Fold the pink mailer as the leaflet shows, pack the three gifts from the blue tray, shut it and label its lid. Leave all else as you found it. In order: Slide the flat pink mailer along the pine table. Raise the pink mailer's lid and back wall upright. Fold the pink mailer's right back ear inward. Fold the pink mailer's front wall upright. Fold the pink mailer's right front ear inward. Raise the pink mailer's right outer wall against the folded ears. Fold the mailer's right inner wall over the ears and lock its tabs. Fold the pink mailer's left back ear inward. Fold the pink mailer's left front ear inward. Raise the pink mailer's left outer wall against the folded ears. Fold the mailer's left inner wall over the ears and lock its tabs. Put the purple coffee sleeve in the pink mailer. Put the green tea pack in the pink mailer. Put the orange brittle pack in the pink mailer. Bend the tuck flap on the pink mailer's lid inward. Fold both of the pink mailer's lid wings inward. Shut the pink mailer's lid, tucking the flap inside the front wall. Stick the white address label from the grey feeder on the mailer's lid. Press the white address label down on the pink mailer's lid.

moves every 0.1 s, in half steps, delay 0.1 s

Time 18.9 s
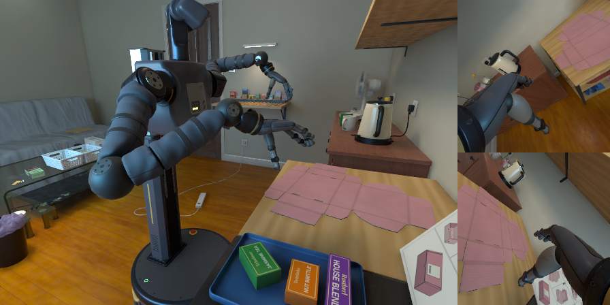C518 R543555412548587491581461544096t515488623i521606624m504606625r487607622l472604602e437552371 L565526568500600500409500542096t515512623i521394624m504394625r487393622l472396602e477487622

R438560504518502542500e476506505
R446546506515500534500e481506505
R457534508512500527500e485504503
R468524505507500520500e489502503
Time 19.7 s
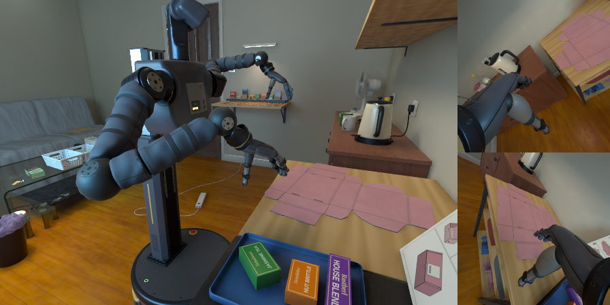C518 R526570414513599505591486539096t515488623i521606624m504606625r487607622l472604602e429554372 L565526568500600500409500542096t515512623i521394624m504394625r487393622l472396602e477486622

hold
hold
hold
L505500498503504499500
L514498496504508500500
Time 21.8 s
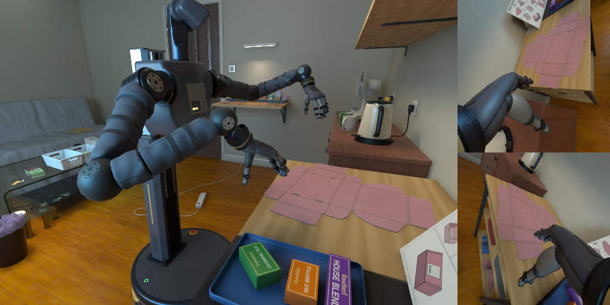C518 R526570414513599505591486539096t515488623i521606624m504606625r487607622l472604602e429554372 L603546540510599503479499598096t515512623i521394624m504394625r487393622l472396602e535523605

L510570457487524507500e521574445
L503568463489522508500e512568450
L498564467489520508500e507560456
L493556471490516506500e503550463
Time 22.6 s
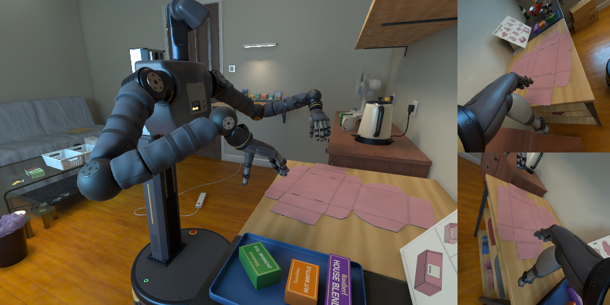C518 R526570414513599505591486539096t515488623i521606624m504606625r487607622l472604602e429554372 L603570526500599486504514599096t515512623i521394624m504394625r487393622l472396602e540548587

hold
hold
L500500500t501500500i500499500
Lt524485503i501491496m500495499r500499500
Lt552455494i502480490m500483497r499490497l499497498
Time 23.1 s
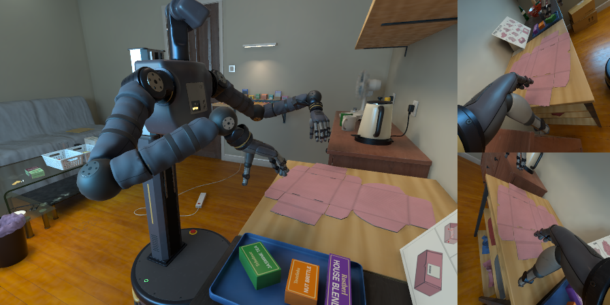C518 R526570414513599505591486539096t515488623i521606624m504606625r487607622l472604602e429554372 L603570525499599486505514599096t517511623i521394624m504394625r487393622l472396602e540549586

Lt557427475i505465476m500470490r498479491l496495496
Lt528413457i505469475m500463481r496475486l491488490
Lt493428458i503483484m500473482r496475482l489482483
Lt479458475r497485487
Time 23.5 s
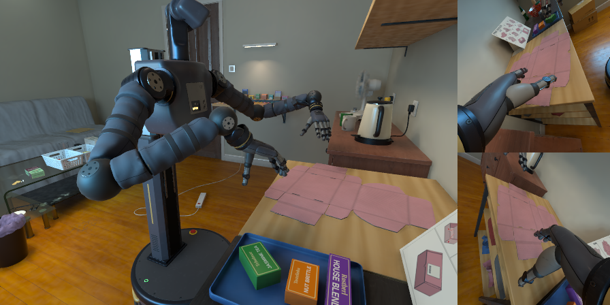C518 R526570414513599505591486539096t515488623i521606624m504606625r487607622l472604602e429554372 L603570525499599486505514599053t580426591i526359600m504356611r484369610l466389598e540549586

Lt483483491i500499498m501494494r499491490l496493492
Lt489494498l499497496
Rt501501500i500501500
Rt524515503i501509496m500505499r500501500
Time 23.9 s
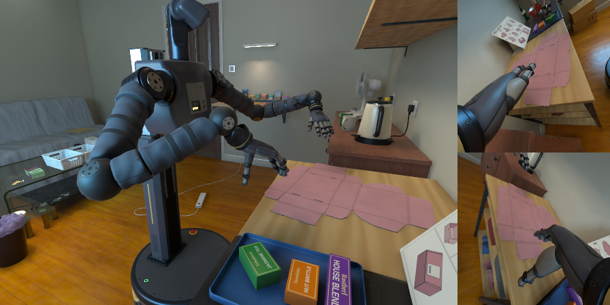C518 R526570414513599505591486539096t515488623i521606624m504606625r487607622l472604602e429554372 L603570525499599486505514599031t557397576i526357597m505346602r483356598l461379588e540549586

Rt552545494i503520490m500517497r499510496l499503498 Lt500499499
Rt557573475i505535476m500530490r498521491l496505496
Rt528587457i505531475m500536481r496525487l491512490 Lt500499499
Rt492572459i503516484m501527482r496525482l489518483
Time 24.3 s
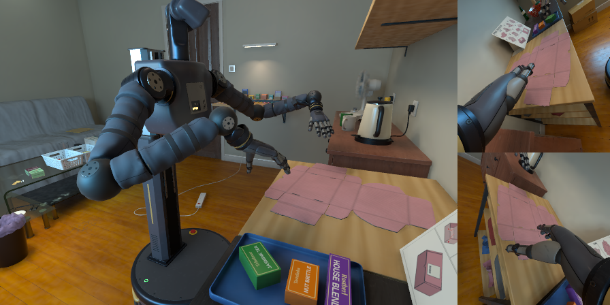C518 R526570414513599505591486539072t577545609i525633608m504631619r486623615l470606601e429554372 L603570525499599486505514599030t556396575i526357597m505346602r483356597l461379588e540549586

Ri501505494 Lt501500500
Rt483517491i500501498m500506494r499510490l496507492 Lt499500500
Rt489507498i500501499l499503496
R504514500500498500500t494503499 L501512494t497499500
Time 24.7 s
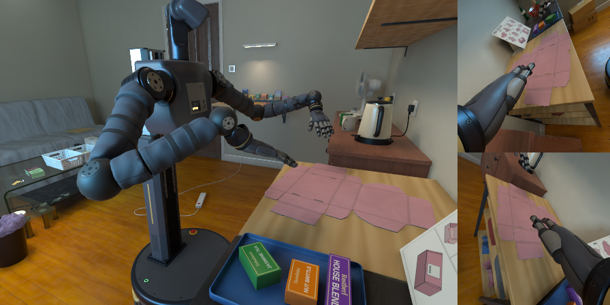C518 R526570414513599505591486539031t560601576i527643597m504652603r483644599l460621588e429554372 L603570525499599486505514599030t557397574i526357597m505346602r483356597l461379587e540549586

R524552498500492500500t497502499 L503552474500502500500t500499500
R542590498501488498500 L506590457t500499500
R545604498501488498500 L507604456500502500500t502501500
R536600497498490499500t500500499 L505600466500502500500
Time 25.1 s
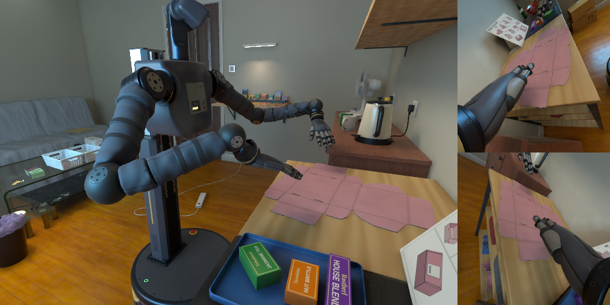C518 R532583414512599507588486544030t556604575i527643597m504653602r483645598l461621587e431558375 L604583519499599486506514599030t555396574i526357597m505346602r483355597l461379587e539553582

R522588498498492499500t501500500 L501590478t500501500
R512572500t499500500 L500570488499502497500t499500500
R504540500501498498500t499500500 L500538496
Rt499500500 Ll499498497
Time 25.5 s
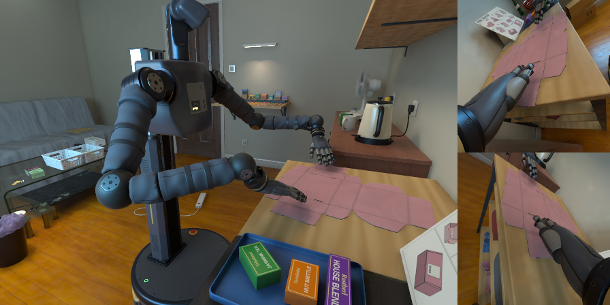C518 R536601414512599507586486549029t556604575i527643597m504653602r483645598l461621587e433564380 L604601515499599486508514599030t555397574i526357597m505346602r483355597l461378587e538559576

hold
hold
hold
R501520498 L500520500
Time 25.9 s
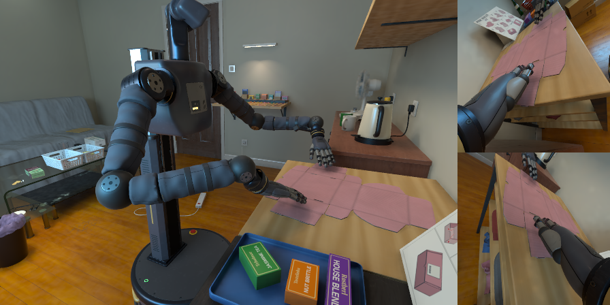C518 R536601414513599507586485549030t555604574i527643597m504653602r483645598l461622587e433564380 L605601515499599486508514599030t555396574i526357597m505346602r483355597l460379587e538559575

R500538500 L500540500
R500538500 L500540500
R496526500 L497524501
R483516497499498502500 L480514498m499501501
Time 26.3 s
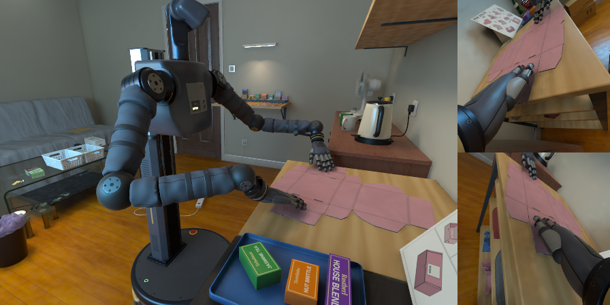C518 R536607413514599507586485549031t555604574i527644597m504655600r483645597l461622587e433565382 L605607515499599485508515599031t555396574i526356596m505344599r483355597l460379587e538561574

R469510494l499502497 L461510496502498501500r500501502
R453508490498496503500m501497504r500499501 L442508497503498502500i501501502m501503503r500501502
R441506487m501496505 L426506497504498500500m502504505
R433506485500494504500i500498503r500498502l500502498 L417506497504498500500i502502503m503505506
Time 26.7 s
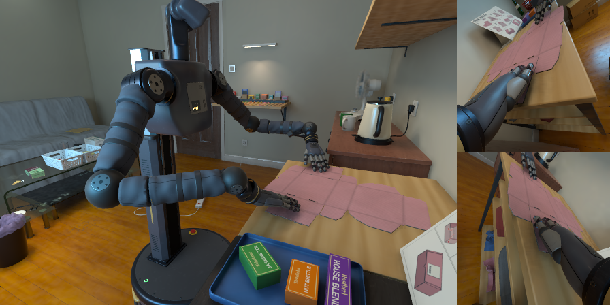C518 R529608412514599507585484550032t555604574i527645595m503657597r482647595l460622587e427563380 L596608515500599484505516599032t555396574i526355595m502343598r481354596l460379587e532563578

R428506485500494504500i500497503m501495507r500497503 L411506496504496500500r501502502
R429506483498494503500i501498502m502494507l500502497 L411508496505496503500m503506507
R428506485497494505500i501499501m502493508l500502498 L408508497505498503500i501503503
R433508485499494506500i501498503m502493508r500498503 L414508498506498501500m503507508r501502502
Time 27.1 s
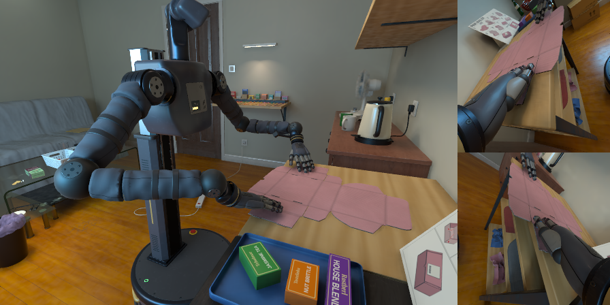C518 R515608409515599508583483553031t555604574i527644596m504656599r482645597l460623586e414555376 L578607513500599484501516599032t555396574i527356596m503344599r482355597l460379587e519565589

R437508485i500497503r500498503 L421508497504498500500i501502502
R447508489499496506500i500498502m501493508 L433508497m503507508r501502503
R457508492i500497502m501493508l500499501e477466492 L446508497505500503500m503508508r501502503
R473508494499496506500i500498502r500498502l500499501e488484498 L469508499m503508508r501501502
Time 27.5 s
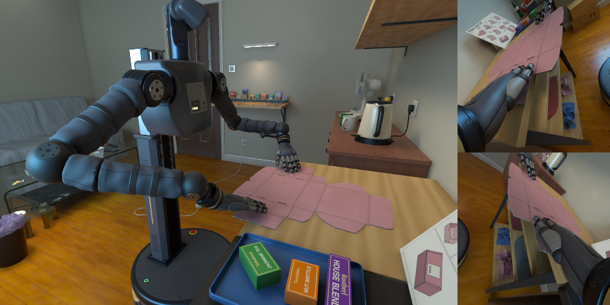C518 R504607406515599508582483555031t555604574i527644597m504655600r482645598l460624584e405543372 L564607513501599483499517599031t555396574i527356597m504345600r482356598l460378587e509564597

Rm501492508l500499501 Li500502501m503508508
Ri500497503 Lr501500501
Rm502491509 Lm503508509
R494504499i500497503 L495504502i499500501r501500500
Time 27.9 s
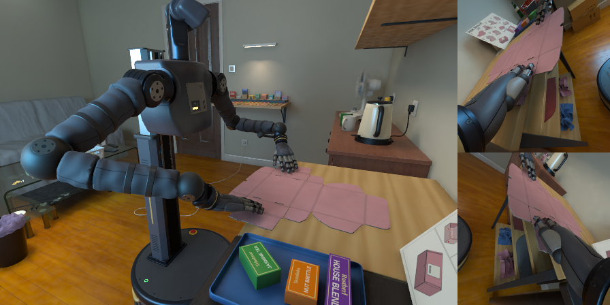C518 R502607406514599509581483556030t555604574i527643597m504655600r482645598l460623585e403541372 L561607512501599483498517599030t555396574i527357597m504346600r483355598l460378587e506564598

R494480499i500497504 L495480502i499500500r500501500
R498454495m502491509r501499501 L491458500i499500501m503508509
R518446471498500499500i500502499m501493507r500501499 L462464486497504496500i500499500r499499498
R543454448499502490500i500503497m499503498 L426486468488508493500m499497497r499497496
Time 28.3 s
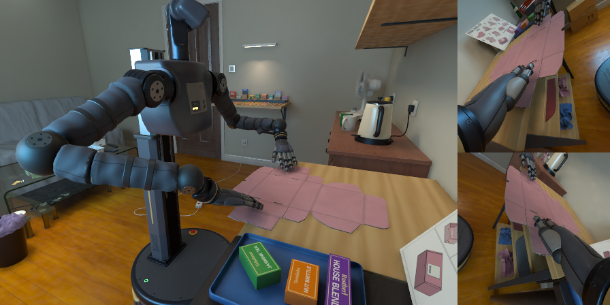C518 R502601405513599509581485556024t555604574i527640601m506646609r483643599l460623585e403537370 L560602512501599484499516599026t555396574i527357597m507353609r483359602l460378587e508562599

R566472423501502487500m498507493 L397508454484508491500m498494493
R585484405502502485500i500501498 L389518445483506490500m498494493
R596498407504502489500m499504496 L396530444484504491500
R598508415504500493500 L414538449488502493500
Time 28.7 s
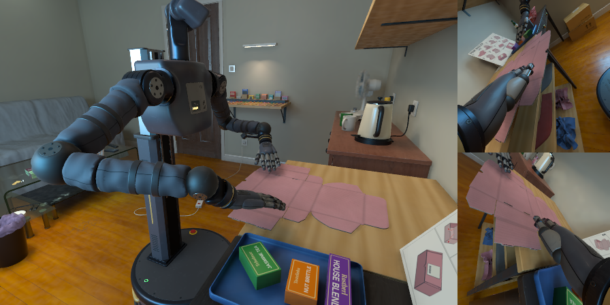C518 R518596388522597509580476555029t555604574i527643597m504652603r482644598l460623585e409543371 L539604501506596473506527596029t555396574i527356597m505348603r483358602l460378587e495565601

R601518421503498495500 L448538471
R601526426503496495500 L481534489
R591534441505494496500 L500530500
R575538460505494496500 L502524501i500503503
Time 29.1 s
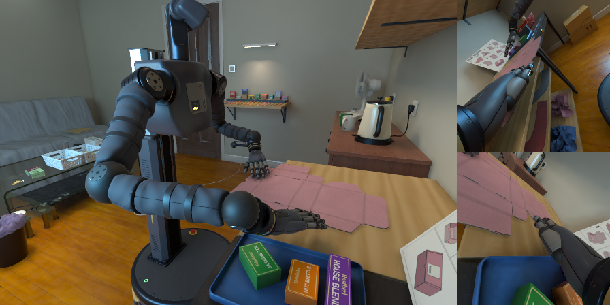C518 R540600372526596514578471556030t555604574i527643597m504654602r482644598l460623585e433556374 L530611496509595469507531595030t555396574i527356597m505347602r483357601l460378587e485569598

R563542490505494496500 L499514502500500500500i500500499
R557540516504494497500 L500506500r499498497l500499498
R555528540504494497500 Li500498498r499498496
R555516554501494498500 Lr499498496
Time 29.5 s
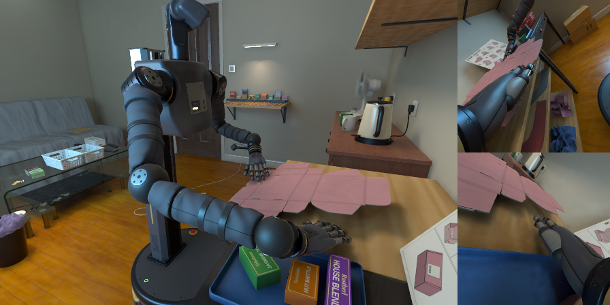C518 R553608372527594519574467559030t555604574i527643597m504654602r482644598l460623585e453559379 L530613496509594468507531595030t555396574i527357597m505347602r483356599l460378587e485569598

R544508552501496498500 Lr499498496
R534502542 L500498500r499498496
R517502523 L501480498r499498496
L505462491502498501500i500500499r499498495
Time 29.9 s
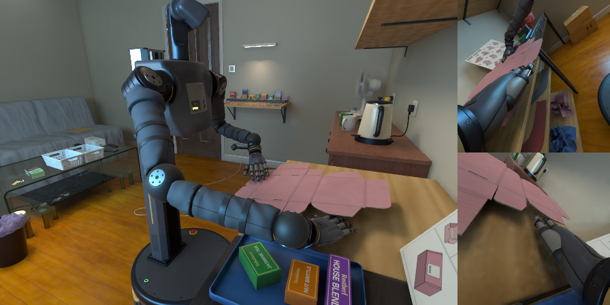C518 R562609382527594521572465560030t555604574i527643597m504654602r482644598l460623585e462561384 L530613496509594468507531595030t555396574i527356597m505347602r482356599l460379588e485569598

R500500500 L515454474499494502500r500498497
L523460451498488503500i500500499r500499498e509542450
L528472422499476511500r500501501e501566411
R501500498500498500500 L526482400498464515500e491576381
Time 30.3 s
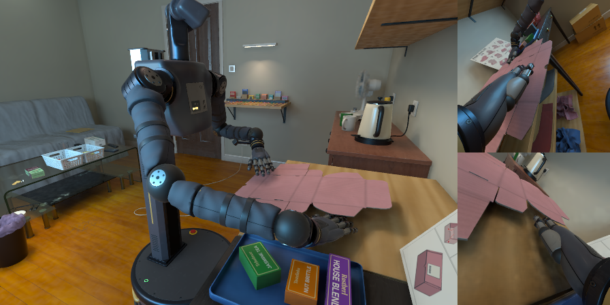C518 R562609382528594521572465560030t555604574i527643597m504654602r482644598l460623585e462562384 L533605488509594468500532595030t555396574i527357596m505347602r482354595l460379588e487573593

L512494401502460522500i500500501e474566371
Ri499500501 L499506417504460525500
L495518451502474517500
R501498503499500497500 L495530484
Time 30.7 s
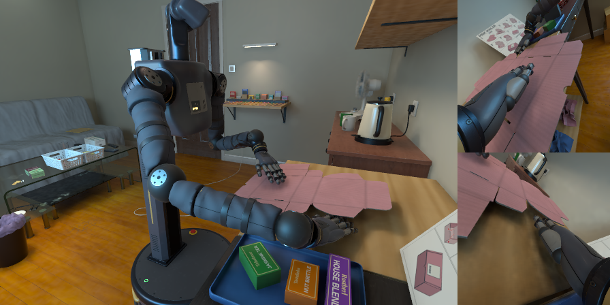C518 R562610382527594521572465561030t555604574i527644597m504654602r482644598l460623585e463561384 L535604469502596471469528591030t555396574i527356597m505347602r482355597l460379588e483586567

R507496513499500493500i500498502 L499542502
R514492524500498488500i501500499m500501498 L499544502r501501501
R522488538500494479500i500498502m500500499 L499532502r501501502l500498498
R528484543500494475500i501501498e498518515 Lm500502502r501501502l500499498
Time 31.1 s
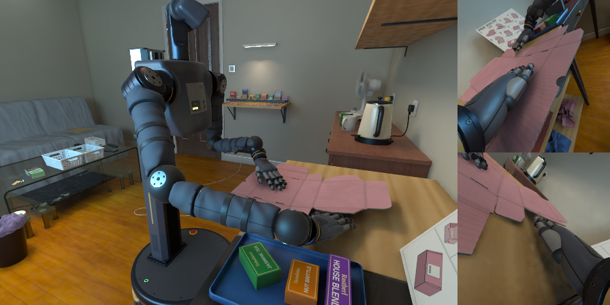C518 R565608385533592521569461562029t555604574i526641599m504654601r482644598l460623585e462563385 L536611468503595469467530590031t555396574i527356596m504344599r482353594l460377586e480587566

R521490532501496482500i501503497m500500501 Li500501501m500502503
R508496514499498493500m501500501 Lm500502503r501504505l500500499
Ri502503496m501500500 Lm500503504l500501500
Rt502500500i503503496 Li500501501m500505506r502505506l499500499
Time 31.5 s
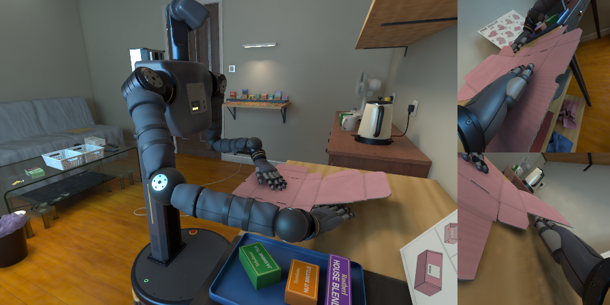C518 R568607391542588522563454563029t555604574i525642599m504653602r482644598l460623585e462565388 L536611468504595468467531589032t555396574i527355595m504343598r482352594l460376585e479587566

R507496504498498499500t501500500i503503495m500500499 Li500502501m500505507r502506507l499501500
R536490518496486491500 Li500502502m501506507r502506507l499501499
R562480532494472483500t499501500 Lr502506508l500500498
R551448540495464484500i502502498 Li500502502m501505506r502507508l500499497
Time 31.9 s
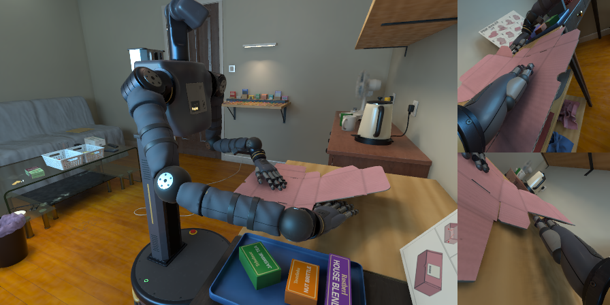C518 R573606393544586524556452567029t556604575i526643597m505653602r482644598l460623585e465565389 L536611468504595468467532589031t555396574i527356596m503344599r482353595l460377586e479587567

R520418539496460491500i502501498 Lm502507508r502506507l499498496
R491406536495460502500t501500499i501501498 Li500502502r502505506l498498495
R474408538491464511500t500501498i499500501 Li500501501m502508509r502507508l498498496
R458414538485466523500i499499502 Ll498498495
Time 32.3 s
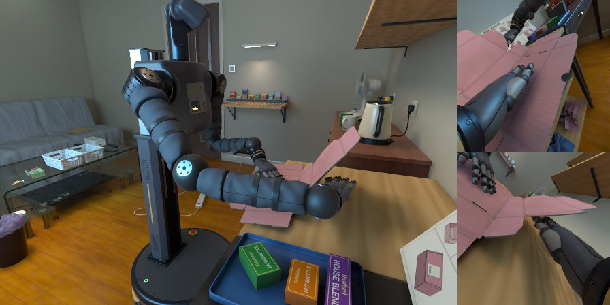C518 R575590401540586533533453582031t555603576i528645594m504653602r482644598l460623585e477557390 L536610468505594467467533588030t555396574i527358597m503344599r483352594l460376584e479587567

R444424535479468534500t501501497e503452465 Li500500501m502508509r501507508l499497493
R437446531480472539500t500502497i499499501 Lr500507508l500498498
R435474530485478540500 Lm501508509r500508508l501500500
R436494528489482540500 Lr500508508
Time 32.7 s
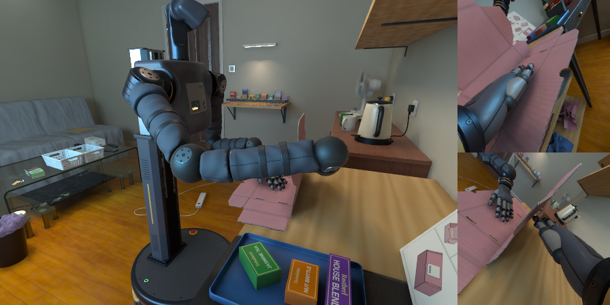C518 R562576408512596525522472594030t557603575i527643597m504653602r482644598l460623585e478548383 L536611468504594467467532589030t555396574i527357597m505345600r483354596l459374582e479587567

R437504527490486538500t498502498 Li499501501l501502502
R439514523492490535500t500500499 Lm501509509r500508508l500502502
R440524521492496530500t501500499
R441540520494504524500 Lm501508508r499508508
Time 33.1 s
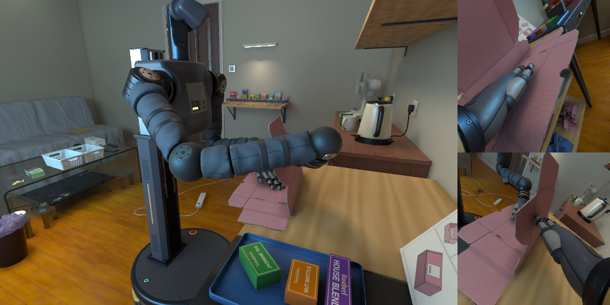C518 R547578413485597518519485597028t554605573i527644596m504653602r482644598l460623585e477547382 L536611468504594467467532589030t555396574i527357598m505346601r483355597l460377584e479587567

R442554518495512518500t502499501 Lm501508508
R450558516496514511500 Li499500500
R462554511497512505500
R472552509497510501500t500499501i500498502
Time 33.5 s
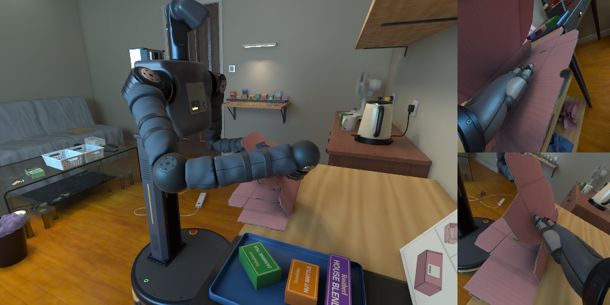C518 R535588417475596516528491596030t556604573i526645595m504653602r482644598l460623585e468553380 L536611468504594467467532589030t555396574i526357598m504346601r483355597l460377585e479587567

R478548511497508498500i500497503m500499501e460514494 Lm501509509
R484544507495506497500t499500501m500499502 Li500500499
R488538505494504499500i499498503m499496506
R492530507m499494508 Li501499499r500508508
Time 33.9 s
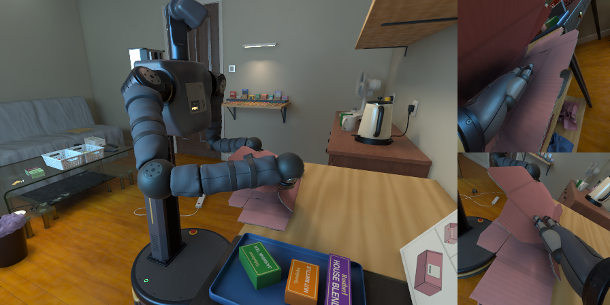C518 R531595418480596519534488593035t556604574i528648590m505659594r482645597l460623585e460557379 L536611468504594467467532589029t555396574i526357597m504347602r482355597l460377585e479587567

Rt501500500i498495508m499493509
Ri498493509m499494508
Rt499500500i498493510m499494509 Lm502509509
Ri498491511m499492510r501499501
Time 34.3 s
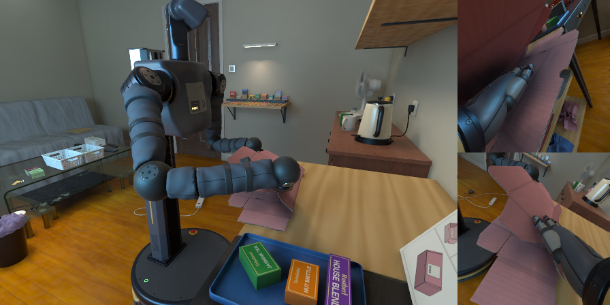C518 R531596418481596522535486593036t556604574i528649589m505660594r482646597l460623585e457558379 L536611468505594467467533589030t555396574i527356596m504346601r482355597l460377585e479587567

Rm499491511
Rt501500500i498489513m499490513r501499501
Rt501500500m499489513r501499501
Ri498489513m499489513 Lm503509509
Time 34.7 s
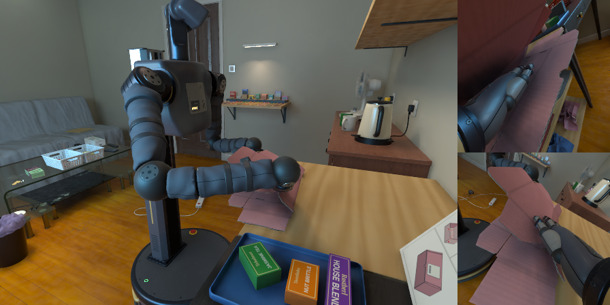C518 R531595419482596522535485593034t556604575i528648591m504658596r482645598l460623585e457558379 L536611468505594467467533589030t555396574i527356596m504346601r482355597l460377585e479587567

Ri497488513m499488514
Rt501500500i497487514m500487514 Lm503509510
Ri497486514r500501499
Rt499500500i497486514m500487513 Lr500508509
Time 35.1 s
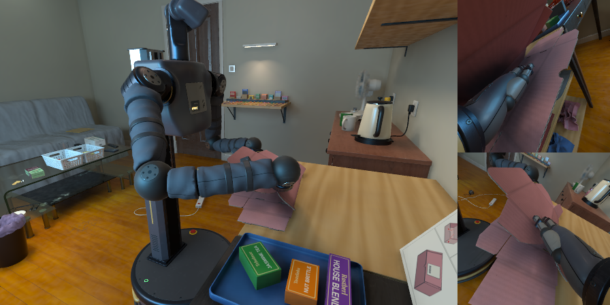C518 R531595419482596522535485593032t557603574i527646594m504656599r483644598l460623585e457558379 L536611468505594467467533589030t555396574i527356596m504346601r482355597l460377585e479587567

R497524498i497486514m500486514 Lm502509509
Ri497486514m500485514 Lm502508509
Lr500507508
Ri497486514m500485514 Lm503510510
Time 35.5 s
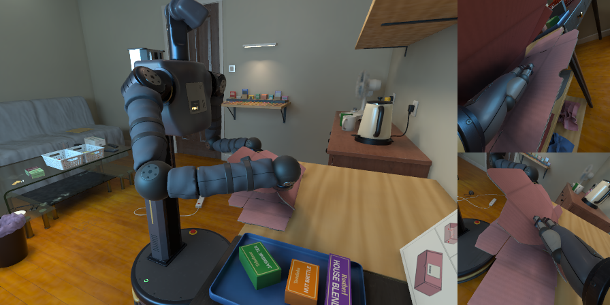C518 R531595419482596523534485593030t555604574i527644596m504654600r483645597l460623585e458558379 L535611468505594467467533588030t555396574i527356596m504346601r482355597l460377585e479587567

Rm500485514 Lm503512511r500507508
Rm500485514
Ri497486513m500485515 Lm502509509r500508508
Rm500484515 Lm502509509r500508508
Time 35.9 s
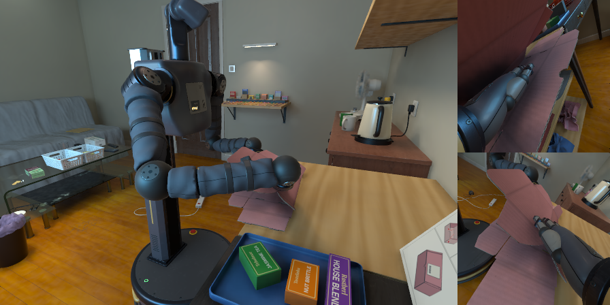C518 R531595420482596523534485593030t555604574i527644596m504654601r483645597l460623585e458558379 L536611468505594467467533588030t555396574i527356596m505347602r483355598l460377585e479587567

Rm500485515 Lr500507507
Lr500506507
hold
Rm500485514 Lr500507507
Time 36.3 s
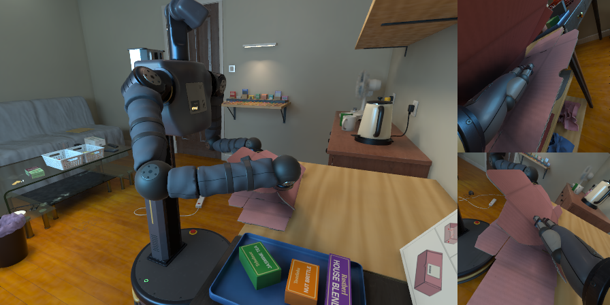C518 R532595420482596523534484593030t555604574i527643597m504654602r483645597l460623585e458558379 L535611468505594467467533588030t555396574i527356596m505346601r483354597l460377585e479587567

Ri496486512 Lr500508508
Lr499507507
Ri496487512 Lm501510510r499507506
Ri496486513
